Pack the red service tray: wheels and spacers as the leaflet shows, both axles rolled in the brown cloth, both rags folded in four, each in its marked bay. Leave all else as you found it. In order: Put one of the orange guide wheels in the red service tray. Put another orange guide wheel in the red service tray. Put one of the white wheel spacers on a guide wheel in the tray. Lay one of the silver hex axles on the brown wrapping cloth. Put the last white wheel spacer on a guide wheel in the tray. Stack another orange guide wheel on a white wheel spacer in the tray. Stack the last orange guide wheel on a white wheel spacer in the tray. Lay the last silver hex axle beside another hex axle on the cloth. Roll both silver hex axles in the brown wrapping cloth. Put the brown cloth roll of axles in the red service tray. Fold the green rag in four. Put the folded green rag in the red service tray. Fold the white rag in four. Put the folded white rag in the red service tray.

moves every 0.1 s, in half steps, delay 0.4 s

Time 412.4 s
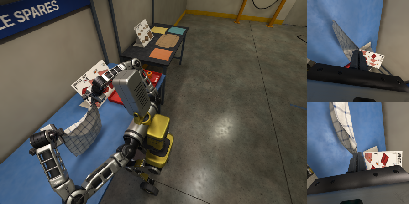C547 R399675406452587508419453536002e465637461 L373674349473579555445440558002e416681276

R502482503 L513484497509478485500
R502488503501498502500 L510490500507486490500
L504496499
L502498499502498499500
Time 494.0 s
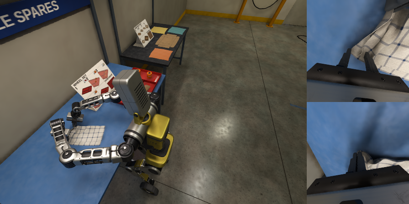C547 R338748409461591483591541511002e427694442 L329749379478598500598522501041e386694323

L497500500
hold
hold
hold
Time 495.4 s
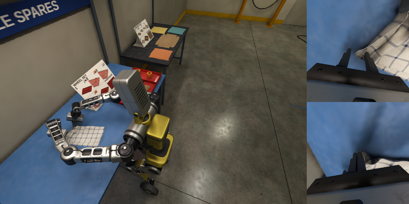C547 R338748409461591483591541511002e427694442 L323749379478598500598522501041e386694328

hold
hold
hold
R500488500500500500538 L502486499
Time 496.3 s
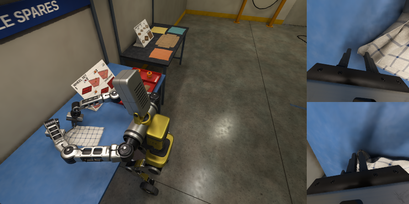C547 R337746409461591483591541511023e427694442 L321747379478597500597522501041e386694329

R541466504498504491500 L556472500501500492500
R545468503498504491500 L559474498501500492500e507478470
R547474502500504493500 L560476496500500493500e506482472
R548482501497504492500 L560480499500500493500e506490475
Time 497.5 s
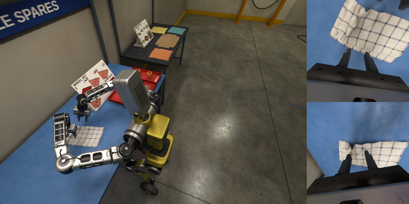C547 R362731409473595482596527502040e434678462 L354731378490599501599510500041e390685313

R555510496497504490500 L562510498501504494500
R555510496497504490500 L563510500499504496500
R556510497497506487500 L563510500499506496500e504498489
R556510497497506487500 L563508500502506496500e506496488
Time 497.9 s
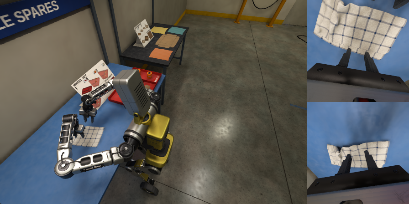C547 R375733409482596481598518497040e437677468 L368733377493600501600507496041e391686308

R555510496499504488500 L562508498502504496500e505496491
R553510497497504490500 L560508499499504496500e501502494
R543508497497504490500 L550508499499504496500e500502500
R529506498498504494500 L534506499
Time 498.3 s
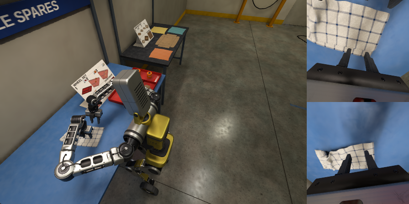C547 R387735408489597480599510493040e440676473 L382736377496600502600505492041e392687305

R514502499 L516502498
hold
R500500500500500497500
hold
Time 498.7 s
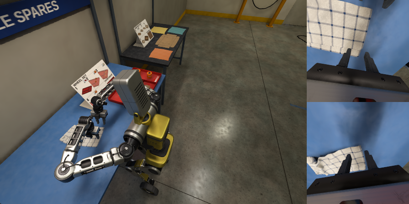C547 R397738408495597478599502489040e442676477 L394737377498600502599502490041e393687304

hold
L500508503
L498516504499502498500
L496522505
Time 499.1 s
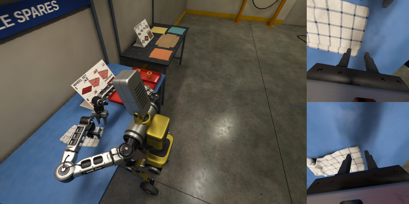C547 R398737408496598478599502489040e443676478 L395737377498600502599502490041e393687303

L498526507499500498500
L499530506498500497500
L498530504
L500530503
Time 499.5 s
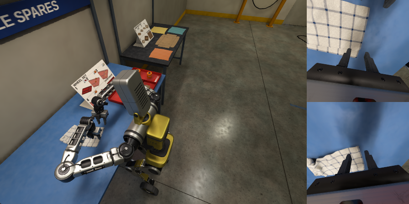C547 R398738408496598478599501489040e443676478 L394740377499600502599501489041e393687304

L498530501
L500524500
L500516500
hold
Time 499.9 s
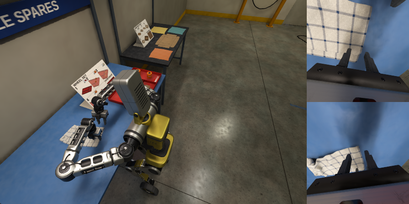C547 R398738408496598478599501489040e443676478 L394746378501600500599499489041e391690306

L500502500
hold
hold
L498500501498500501497
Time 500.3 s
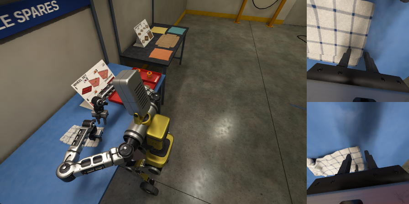C547 R398738408496598478599501489040e443676478 L394751378501600500599500489041e391693306

L496500501
hold
L497500500500500500497
L496500501
L496500501500500500497
L496500501
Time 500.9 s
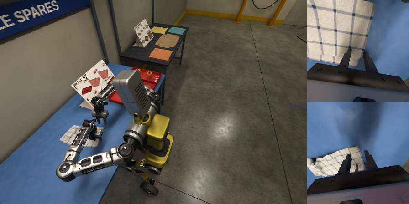C547 R398738408496598478599501489040e443676478 L394751379500600500599500489038e391693307

L496500501500500500497
L496500501
L496500501500500500497
L496500501
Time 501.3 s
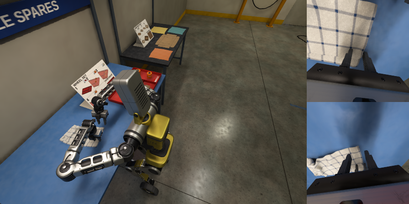C547 R398738408496598478599501489040e443676478 L393751379500600500599500489032e391693307

L497500500500500500497
L497500500
L494500499500500500497
hold
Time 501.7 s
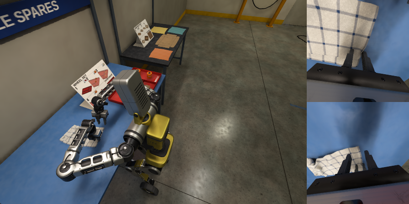C547 R398738408496598478599501489040e443676478 L392751379500600500599500489026e391693307

L496500501500500500497
L496500501
L496500501500500500497
L496500501
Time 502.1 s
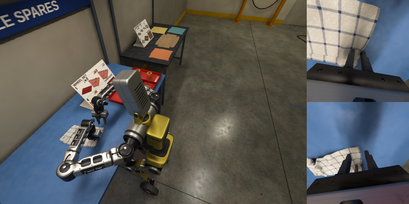C547 R398738408496598478599501489040e443676478 L391751379500600500599500489020e391693307

L496500501500500500497
hold
L500500500500500500497
hold
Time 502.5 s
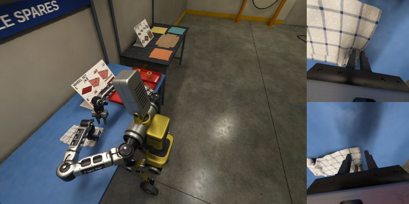C547 R398738408496598478599501489040e443676478 L390751379500600500599500489014e391693307

L500500500500500500497
hold
hold
L503494500
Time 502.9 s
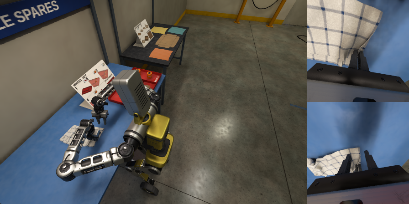C547 R398738408496598478599501489040e443676478 L389751379500600500599500489005e391693307

L506488498
L509480498503502500508
L510474500504502499500
L510472500507500500500
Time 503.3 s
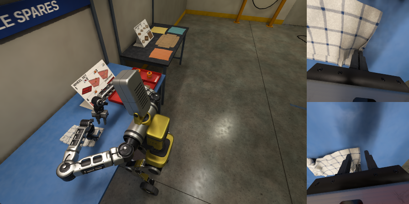C547 R398738408496598478599501489040e443676478 L389751379500600500599500489002e391693307

L510472500509500498500
L510474500509500498500
L508474501509500498500
L507472500509500498500
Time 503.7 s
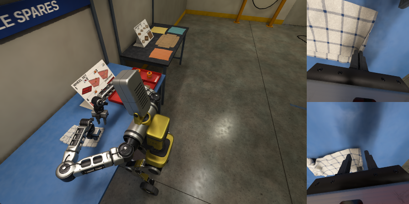C547 R398738408496598478599501489040e443676478 L391746379500600502599500488002e391691306

L505472496509500498500
L505474494e509486485
L504476492
L502480493
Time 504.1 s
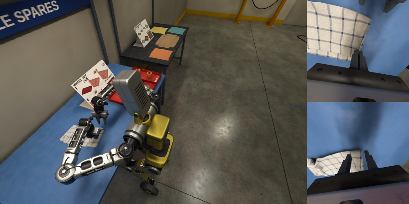C547 R398738408496598478599501489040e443676478 L393740379501600509599500488002e393690302

L501486494
L500492497
hold
hold
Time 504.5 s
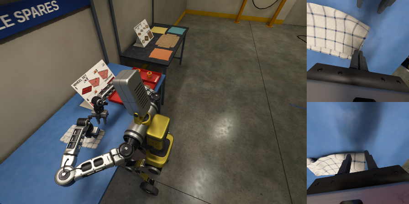C547 R398737408496598478599501489040e443676478 L394734378502599512599500488002e395688299

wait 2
L499504496
L497508490
L498512484500502500500
L498516481500504500500
L497518480500504500500
